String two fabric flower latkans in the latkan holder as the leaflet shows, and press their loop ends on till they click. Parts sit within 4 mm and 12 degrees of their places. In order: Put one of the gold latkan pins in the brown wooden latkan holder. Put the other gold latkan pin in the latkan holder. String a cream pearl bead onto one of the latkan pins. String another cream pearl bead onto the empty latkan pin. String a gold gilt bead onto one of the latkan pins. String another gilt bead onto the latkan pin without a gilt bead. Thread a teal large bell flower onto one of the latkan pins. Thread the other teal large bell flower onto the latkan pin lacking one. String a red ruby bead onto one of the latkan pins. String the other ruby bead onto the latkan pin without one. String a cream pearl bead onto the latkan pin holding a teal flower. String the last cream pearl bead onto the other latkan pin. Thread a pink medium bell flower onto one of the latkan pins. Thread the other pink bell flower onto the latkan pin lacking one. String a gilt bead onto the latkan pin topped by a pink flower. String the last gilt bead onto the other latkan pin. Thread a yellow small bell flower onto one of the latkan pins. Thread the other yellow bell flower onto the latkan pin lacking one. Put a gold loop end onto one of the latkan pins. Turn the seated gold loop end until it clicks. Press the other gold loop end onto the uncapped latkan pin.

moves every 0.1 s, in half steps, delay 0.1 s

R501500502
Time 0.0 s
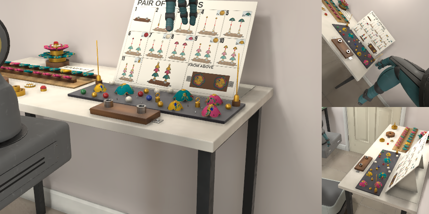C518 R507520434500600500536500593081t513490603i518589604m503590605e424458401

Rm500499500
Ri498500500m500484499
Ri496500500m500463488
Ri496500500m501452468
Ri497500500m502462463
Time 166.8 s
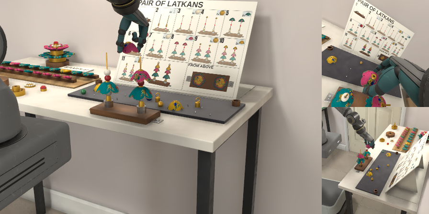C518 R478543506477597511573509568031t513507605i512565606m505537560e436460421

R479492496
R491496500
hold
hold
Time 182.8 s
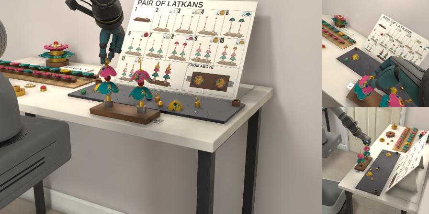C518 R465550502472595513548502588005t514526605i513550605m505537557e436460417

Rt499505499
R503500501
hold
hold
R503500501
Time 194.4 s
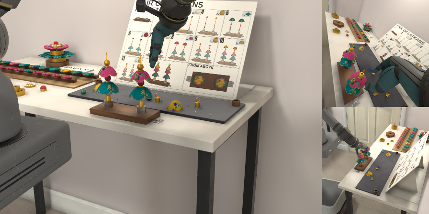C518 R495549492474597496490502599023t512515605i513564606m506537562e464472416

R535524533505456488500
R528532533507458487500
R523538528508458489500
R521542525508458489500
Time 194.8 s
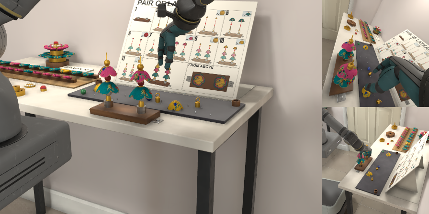C518 R501552497482598493466501594023t512515605i513564606m506537562e472481422

R519544521508456489500
R519546521509456488500
R519546521510456490500
R521550520510458490500
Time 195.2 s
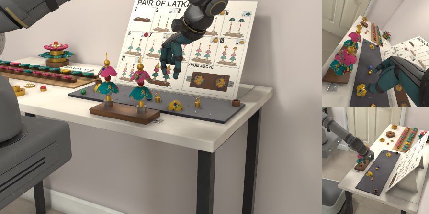C518 R505559501490599494444500583023t512515605i513564606m506537562e477491428

R521554520511458491500
R520554519509460492500
R520550519508466493500
R516538516507476496500
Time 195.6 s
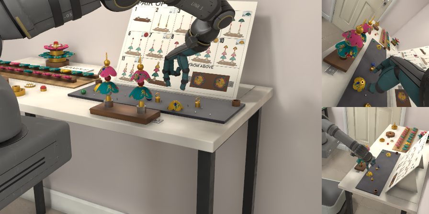C518 R508568505496600499426498567023t512515605i513564606m506537562e480503435

R510526510505486497500
hold
R501504502
R501500502499498498500
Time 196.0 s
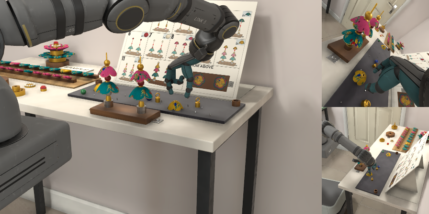C518 R510573507498600502419497558023t512515605i513564606m506537562e480512440

hold
R500500500
hold
hold
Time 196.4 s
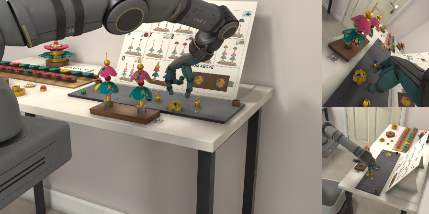C518 R511573507499600501418498557023t512515605i513564606m506537562e480512440

hold
R493508488
R487518477
R485522474
R486520480
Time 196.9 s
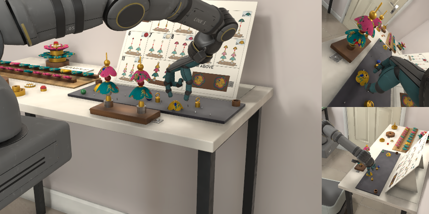C518 R509575505499600501418498557023t512515605i513564606m506537562e481510438

R492516491
R495512496500502500500
hold
R500502500
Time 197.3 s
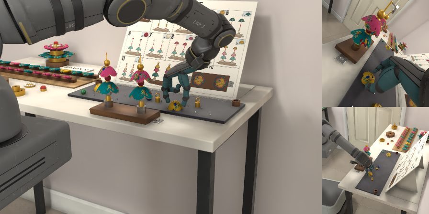C518 R508578503499600501418498558023t512515605i513564606m506537562e481508435

hold
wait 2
Rt500507500i500494500
hold
Rt500507500i500493500
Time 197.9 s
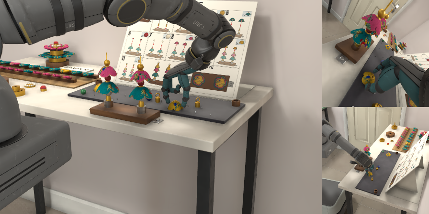C518 R508578503499600501419498558022t512516605i513563606m506537562e481508435

Rt500506499i500493499
Rt500503499i500496499
Rm500500499
R501500502
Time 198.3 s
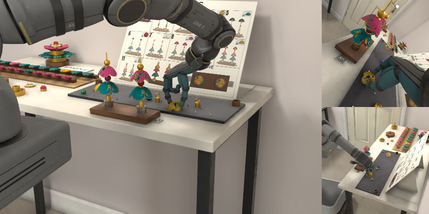C518 R508578503499600501419498558013t512521605i513557606m506537562e481508435

R503500505
R505500509m500500499
R506500510
R505500513500504500500
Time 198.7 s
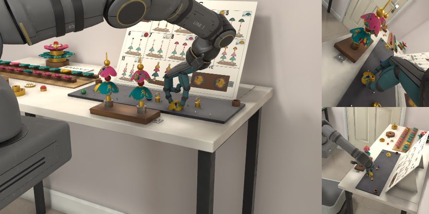C518 R509578504499600501419498558013t512521605i513557605m506537561e481509436

R506500515500512500500
R507500521500522500500
R508500526500530500500
R509500532500536500500
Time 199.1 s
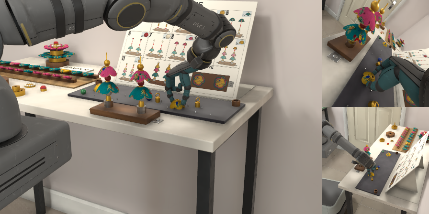C518 R510578507499600501423498564013t512521605i513557605m506537560e481510437

R511500535500540500500
R510500538500544500500
R511500540500546500500
R512500542502548499500
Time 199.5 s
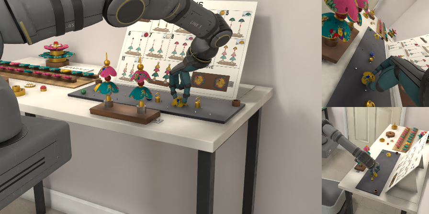C518 R511578512499600501440498580013t512521605i513557605m506537560e481509437

R513500543502550499500
R513500543502550499500
R513500543500550500500i500499500
R513500543500550500500
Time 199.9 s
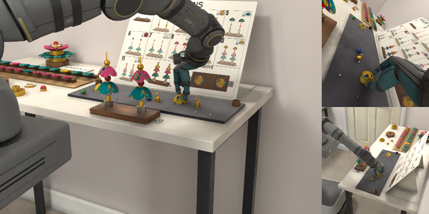C518 R513578519499600502464498593012t513522604i513556605m506537560e479506438

R512500542500548500500
R513498539502544499500t500501500i500499500
R511498535502540499500t500501500
R507500524502528499500t500502500i500498500m500500502
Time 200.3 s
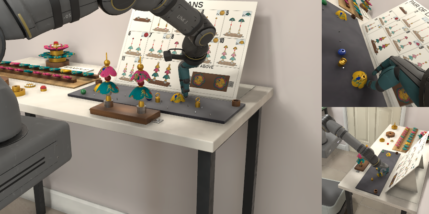C518 R515578526500600502490498599010t513523604i513555605m506537560e477504441

Rt500504500i500496500
R502498503
Rt500504500i500496500
Rt500504500i501496500
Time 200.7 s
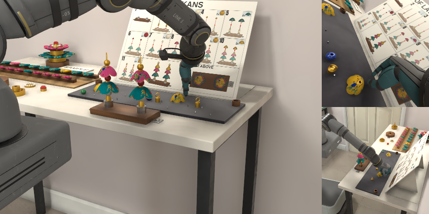C518 R516578528500600502500498600005t513527604i513552605m506537562e475503443

R500500500i501496500
Rt500504500i501496500
Rt500504500i500496500
Rt500504500i500496500
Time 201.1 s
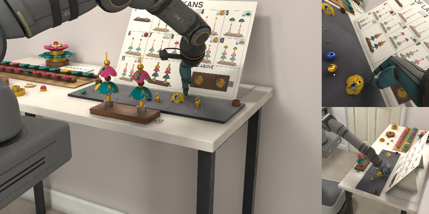C518 R516578528500600502499498600000t513531604i514547605m506537562e475503443

Rt500493500i499508500
Rt500487500i499513500
hold
hold
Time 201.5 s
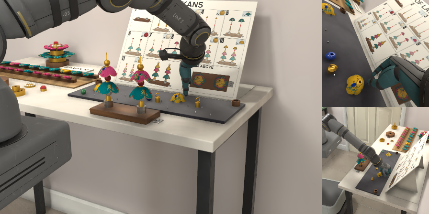C518 R516578528500600502499498600008t513525604i513554605m506537562e475503443

hold
hold
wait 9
R499496494500510500500t500495500i500505500
R498492488500520500500t500492500i500509500
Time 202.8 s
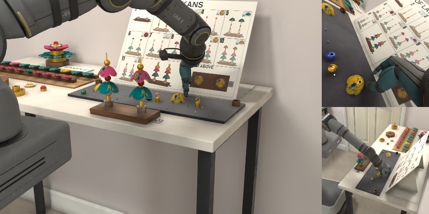C518 R516578528500600502499498600016t513520604i513558605m506537562e475503443

R496486484500534500500i500508500
R495486482500540500500
R493486483500544500500
R492488482500546500500
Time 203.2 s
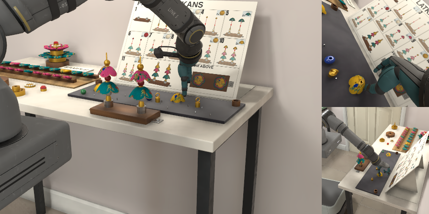C518 R515577526501600502514498599027t513513604i513567605m506537562e473496442

R494490481500546500500
R495490482500546500500
R496492481500546500500
R495492482500546500500
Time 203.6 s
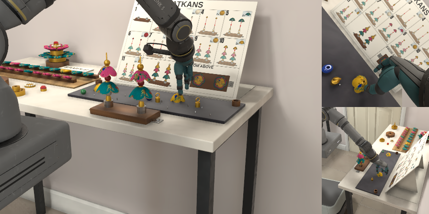C518 R514575523501600502539498592028t513512604i513567605m506537562e466488443

R495494480500546500500
R497494479500546500500
R497496479498540501500
R499494482499532498500
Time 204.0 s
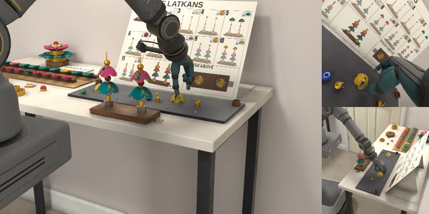C518 R514574520501600502562498579028t513512604i513567605m506537562e457483449

R499496487499520498500
R500496491499512498500
hold
hold
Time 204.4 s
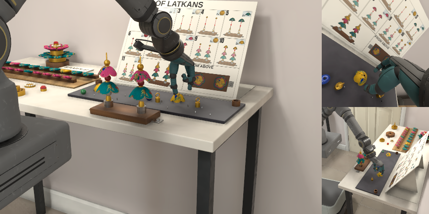C518 R514574517502600502573497569028t513512604i513567605m506537562e450482452

hold
hold
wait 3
R490512510500498500500
R481524520500496500500
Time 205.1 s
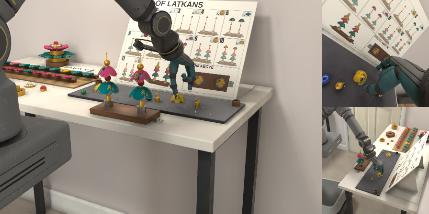C518 R513573517502600501573498568028t513512604i513567605m506537562e449482453

R481532522
R485528518
R493520508
R497516502
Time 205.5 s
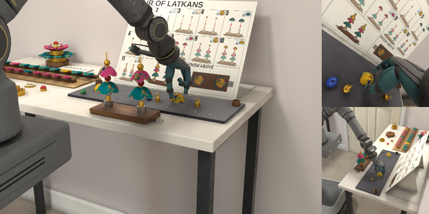C518 R511577520502600501572498569028t513512604i513567605m506537562e448484455

hold
hold
hold
hold
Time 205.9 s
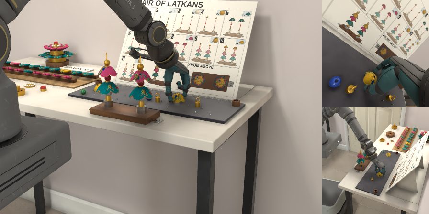C518 R510580521502600501572498569028t513512604i513567605m506537562e449485456

Rt500506500i500495500
hold
Ri500495500
Rt500504500i500494500
Rt500504500i500494500
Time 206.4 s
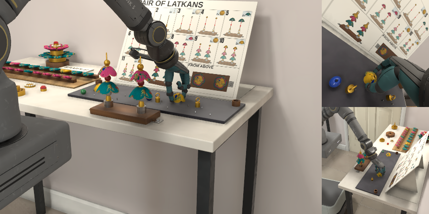C518 R510580521502600501572498569020t513517604i513562606m506537562e449485456

Rt499500500i500498500
Rt500501500m500500499
hold
R506500506t500504499i500496499m500500498
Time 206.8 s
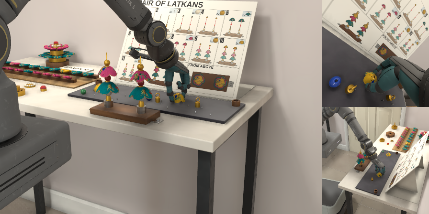C518 R510580521502600501572497569020t513517605i513561606m506537562e449485456

R515500519
R524500530500502500500
R530500536
R531500538
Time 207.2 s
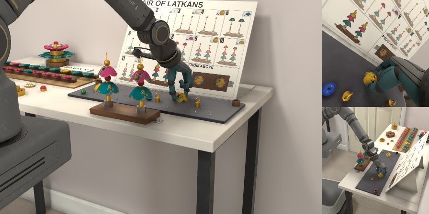C518 R513580524502600501572498569019t512517604i512560605m506537560e449487457

R531500538500502500500
R524500530
R515500519
hold
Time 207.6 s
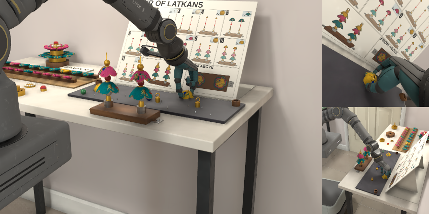C518 R517580529502600501573498568019t512517604i512560605m506537560e451494460

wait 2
Rt500502500i500498500
R503502501499500503500t500501500i500499500
R503504501497500506500t500499500i500501500
R503506501492500509500t500499500i500501500
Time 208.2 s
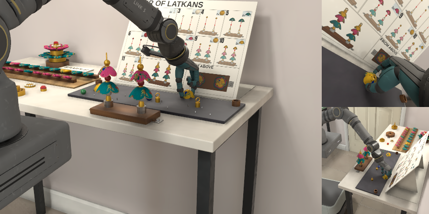C518 R518580530501600501573498568020t512516604i512560605m506537560e451495461

R503508501487500514500t500498500i500503500
R504510503486500515500t500498500i500503500
R503510501489500513500t500496500i500504500
hold
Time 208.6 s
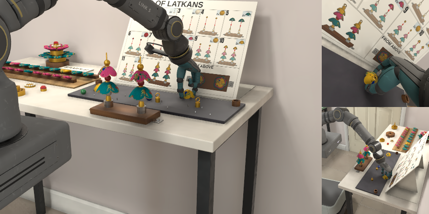C518 R518581530494600495573508568024t512514604i512563605m506537560e453499461

Rt500497500
Rt500497500
hold
Rt500497500
R500500500t500505500i500495500m499500502
hold
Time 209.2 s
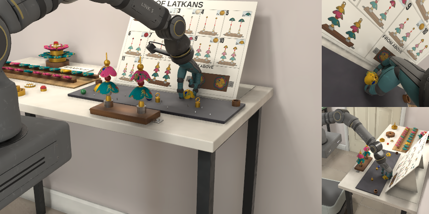C518 R518581530492599493573511568027t512512604i512565605m506537560e455501462

Ri500494500
Rt501500500i501499500m500500501
R502500499t501502500i501497499m501500500
R502498499m500500499
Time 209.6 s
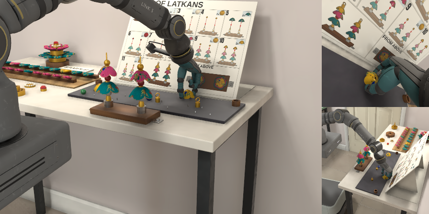C518 R518581530492599493573511568024t512513604i513563606m505537562e455501462

Rm500500498
R500498500t500503500i500497500
R500496500
hold
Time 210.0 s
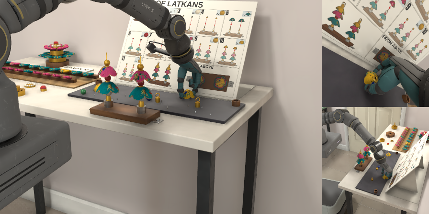C518 R518581530492599493573511568024t513513604i513562605m505537560e455500462

R500494500
R500492500
R497476495
R493450488
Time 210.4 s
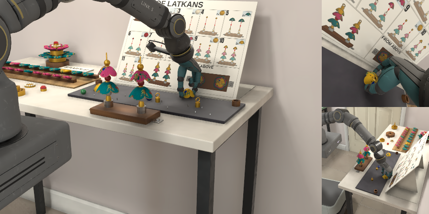C518 R518580530492599493573511568024t513513604i513562605m505537560e454500462

R483422470
R473404448
R462396428
R453396416
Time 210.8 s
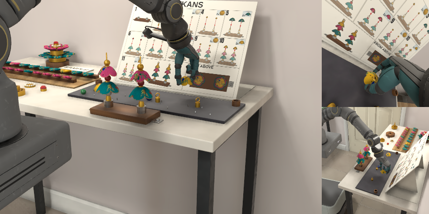C518 R515568525492599493573510568024t513513604i513562605m505537560e451491458

R448400408
R443406403
R440414401
R434422399
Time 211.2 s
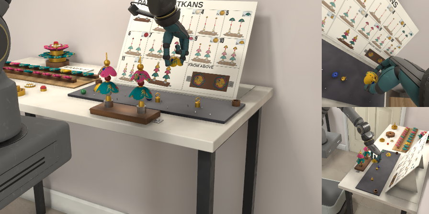C518 R507552510493600494573510568024t513513604i513562605m505537560e442473446

R432436408
R435456422
R447476443
R466490464
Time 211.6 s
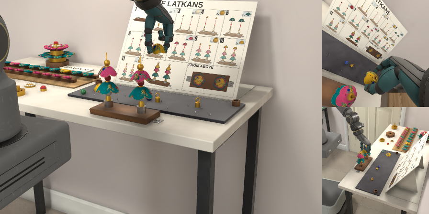C518 R496542495493600494573510568024t513513604i513562605m505537560e433462429

R481496483
hold
hold
R500498500498502501500
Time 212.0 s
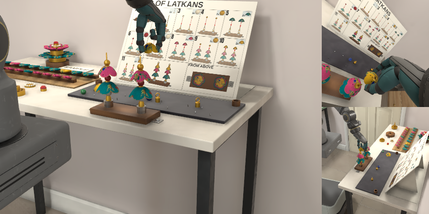C518 R492541492492599493573511568024t513513604i513562605m505537560e431460423

hold
hold
R503500501
hold
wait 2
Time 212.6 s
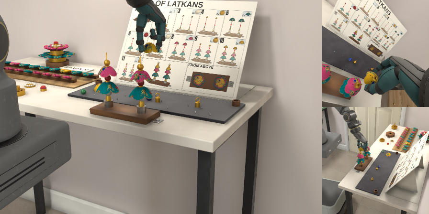C518 R493541492492599492573511567024t513513604i513562605m505537560e431460423

R484500495500496500500
R468502493
R460506490500494500500
R467512491500496500500
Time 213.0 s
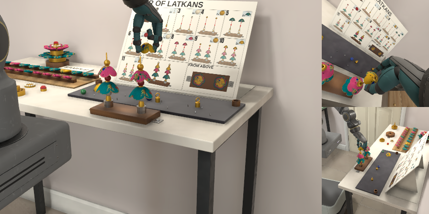C518 R490541491492599492572511568024t513513604i513562605m505537560e430460421

R481518495
R492518498
R500518500
R505518502
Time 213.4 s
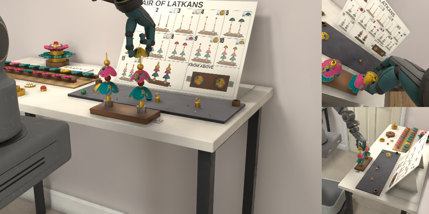C518 R486544490492599492571511569024t513513604i513562605m505537560e429459419

R507518501
R510518501
hold
R504506500
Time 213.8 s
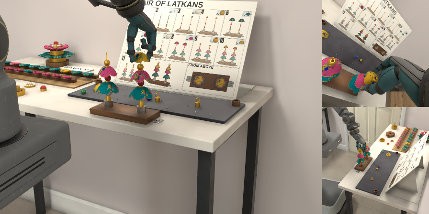C518 R487547490492599492571511569024t513513604i513562605m505537560e430459421

hold
hold
R498512501
R498522501
R498524501
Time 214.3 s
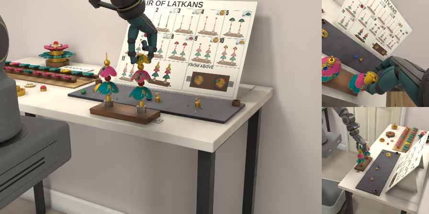C518 R487548490492599492571511569024t513513604i513562605m505537560e430460422

hold
R500504500
hold
hold
R500500500t500501500i500499500
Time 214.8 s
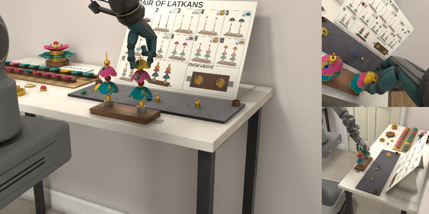C518 R487551490492599492571511569024t513513604i513562605m505537560e430460423

R500502500t501500500i500499500
Rt500499500i500501500
Rt500498500i500502500
R501500502t500497500i500503500
Rt500497500i500503500
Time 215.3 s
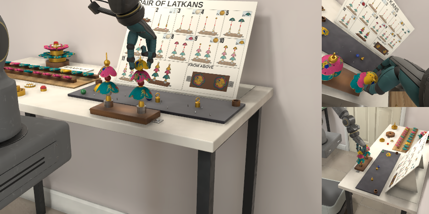C518 R487551490492599492571511569026t513512605i513564606m505537560e430460423

Rt500496500i500506500m500500501
Rt500498500m500500502
hold
hold
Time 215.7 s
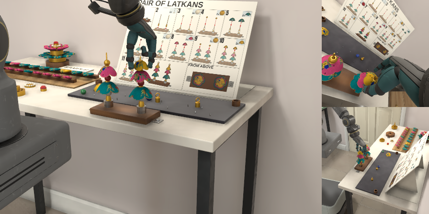C518 R487551490492599492571511569032t513509605i513570606m505537562e430460424

R500470500t500506500i500496500m500500501
R497440506
R481418531502502499500i500496500
R462422563503506496500t500504500i500496500
R445448593503510496500t501515497i502485497m500500498
